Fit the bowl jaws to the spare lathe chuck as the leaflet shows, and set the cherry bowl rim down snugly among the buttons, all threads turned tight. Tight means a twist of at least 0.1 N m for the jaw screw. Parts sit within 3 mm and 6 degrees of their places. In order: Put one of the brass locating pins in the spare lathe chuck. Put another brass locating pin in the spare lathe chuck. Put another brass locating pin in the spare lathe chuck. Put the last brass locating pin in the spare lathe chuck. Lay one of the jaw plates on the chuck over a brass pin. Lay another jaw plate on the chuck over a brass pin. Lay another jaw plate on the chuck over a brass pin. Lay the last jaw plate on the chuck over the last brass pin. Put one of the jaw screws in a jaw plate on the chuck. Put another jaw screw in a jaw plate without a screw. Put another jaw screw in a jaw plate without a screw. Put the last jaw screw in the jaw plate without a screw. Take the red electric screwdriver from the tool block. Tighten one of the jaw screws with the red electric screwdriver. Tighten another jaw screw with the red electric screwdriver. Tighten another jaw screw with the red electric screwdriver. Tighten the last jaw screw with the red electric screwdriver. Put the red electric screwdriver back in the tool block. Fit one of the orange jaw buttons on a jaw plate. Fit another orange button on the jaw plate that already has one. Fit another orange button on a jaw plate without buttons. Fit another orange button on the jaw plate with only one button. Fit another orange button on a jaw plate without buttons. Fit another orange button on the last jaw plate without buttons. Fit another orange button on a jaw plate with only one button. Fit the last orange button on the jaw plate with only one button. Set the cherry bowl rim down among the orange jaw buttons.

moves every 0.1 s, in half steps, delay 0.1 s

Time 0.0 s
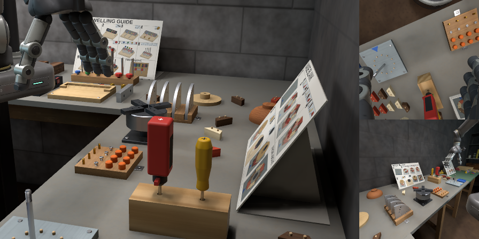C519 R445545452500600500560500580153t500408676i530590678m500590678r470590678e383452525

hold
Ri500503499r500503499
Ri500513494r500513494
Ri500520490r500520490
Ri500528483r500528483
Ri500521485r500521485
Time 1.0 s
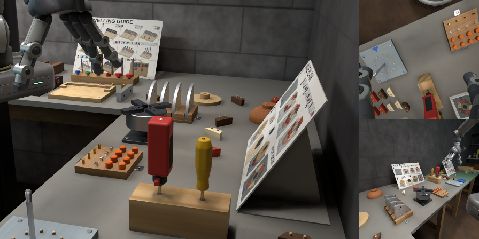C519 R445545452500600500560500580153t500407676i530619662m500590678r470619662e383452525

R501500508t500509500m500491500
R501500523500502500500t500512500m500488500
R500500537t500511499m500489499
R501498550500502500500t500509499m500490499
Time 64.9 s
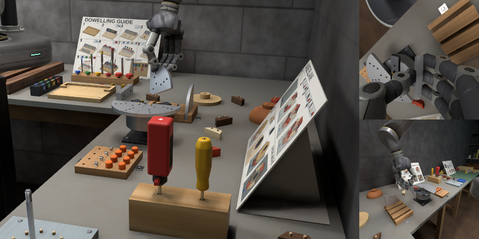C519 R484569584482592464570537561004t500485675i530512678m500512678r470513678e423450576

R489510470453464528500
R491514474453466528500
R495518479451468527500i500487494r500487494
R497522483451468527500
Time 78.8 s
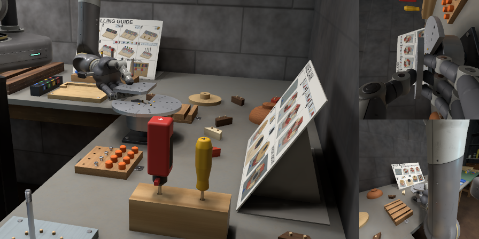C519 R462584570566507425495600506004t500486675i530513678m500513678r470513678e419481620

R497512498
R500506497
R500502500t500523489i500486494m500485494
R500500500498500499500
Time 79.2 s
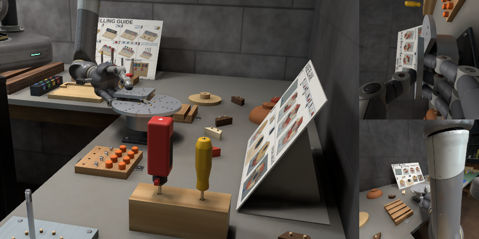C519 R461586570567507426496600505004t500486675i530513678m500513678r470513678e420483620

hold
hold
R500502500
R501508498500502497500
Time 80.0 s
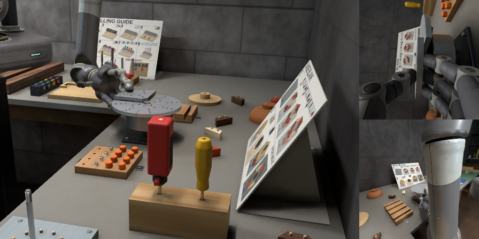C519 R462589570566505425497600504004t500486675i530513678m500513678r470513678e420487622

R500512500
R498510499
R500504497
hold
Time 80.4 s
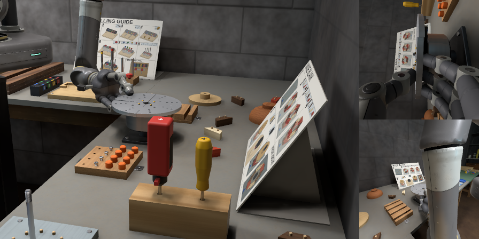C519 R461591570566505425497600504004t500485676i530512677m500512678r470513677e421489622

R501500498
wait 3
Rt500518492i500490496m500490496r500491497
Rt500506498i500497499m500496499r500497499
Rt500499500i500501500m500501500r500501500
Rt500498500i500502500m500502500r500502500
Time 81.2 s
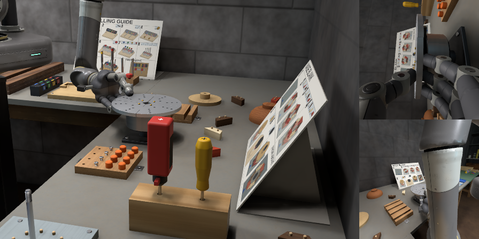C519 R461591570566505425497600504005t500484676i530513678m500513678r470514678e421489622

Rt500497500i500503500m500503500r500503500
Rt500496500i500504500m500504500r500504500
Rt500494500i500506500m500508500r500506500
Rm500508501r500504500
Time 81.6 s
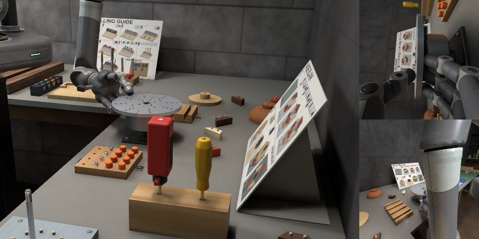C519 R462591570566505425497600504014t500480676i530518678m500517677r470518678e421489622

Rm500508501
Rm500504501r500501500
R497500500m500499500
R491500509
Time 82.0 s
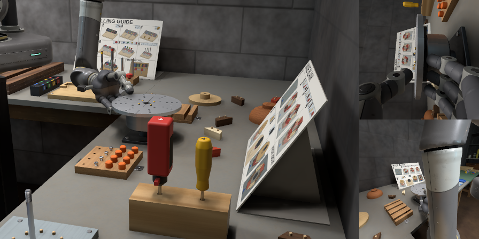C519 R462591570566505425497600504023t500477676i530521678m500523678r470521678e421489622

R486498517
R478494524502502504500
R473490527505504511500
R478482521513510524500
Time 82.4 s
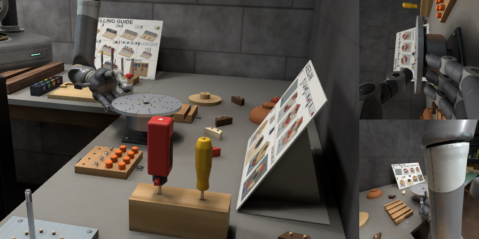C519 R457590575565509425493600506021t500477676i530521678m500521678r470521678e418486623

R483476510519516536500e519404422
R492468497524520542500
R498462486529522545500
R504460478533524546500
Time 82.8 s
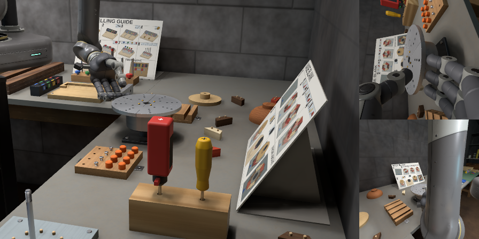C519 R454584575547540421466590526021t500477676i530521678m500521678r470521678e421462601

R508462471537522544500
R513468468539520538500e466412380
R515472469543520533500e457430395
R523476472546518528500
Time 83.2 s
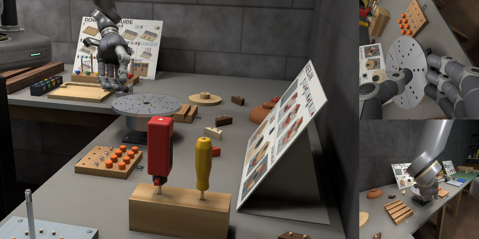C519 R455578570519572433448565555021t500477676i530521678m500521678r470521678e415443575

R530482472548518522500
R536486474548516515500e465468421
R542488476550516509500e465474438
R544492473553516506500e471482440
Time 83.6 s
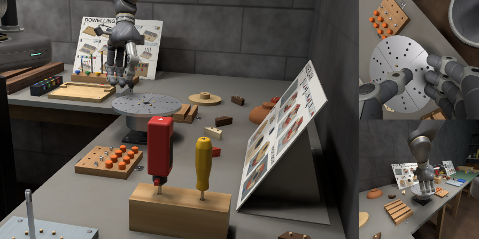C519 R462575565502592462450534580021t500477676i530521678m500521678r470521678e408435557

R544496465552518500500e480490442
R537498458544520497500e485494445
R526498457537522497500
R512500462525520496500
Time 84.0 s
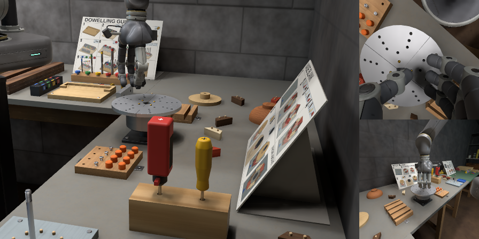C519 R469575559499600491461508592021t500477676i530521678m500521678r470521678e405434548

R503502468512516497500
R497500480506510499500
R497500490
R501500496500502500500
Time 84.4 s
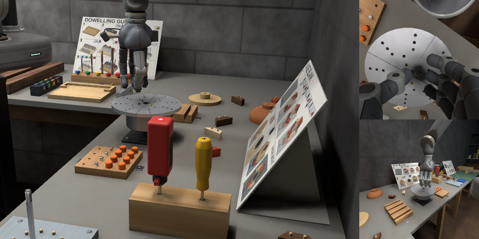C519 R470575553500600500471500596021t500477676i530521678m500521678r470521678e403434541

hold
R500500500
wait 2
Rt500494502i500509503m500506502r500509503
Rt500480506i500537506m500525506r500537506
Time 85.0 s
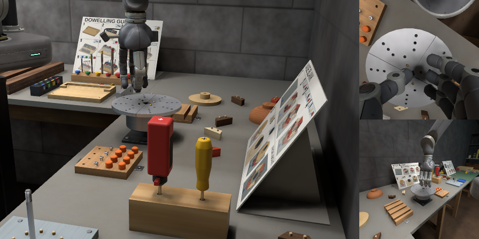C519 R470575553500600500471500596022t500477676i530521678m500521678r470521678e403434542

Rt500454506i500572498m500548505r500572497
Rt500439499i500580485m500552500r500579485
Rt500452495i500558480m500545494r500558480
Ri500529484r500529485
